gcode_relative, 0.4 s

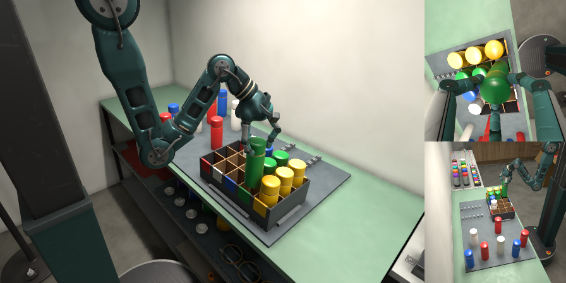R 373 -147 265, 12 -12 -99, -70 69 -17, 48, tips 0 -31 152, 29 17 153, -28 16 153. Base. Camera -94 -522 632, 54 66 -52, 78 -63 0

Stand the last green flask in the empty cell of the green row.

G91 G1 X1.2 Y-1.1 Z-66.8 A0.6 B0.3 C0.0 S33.0
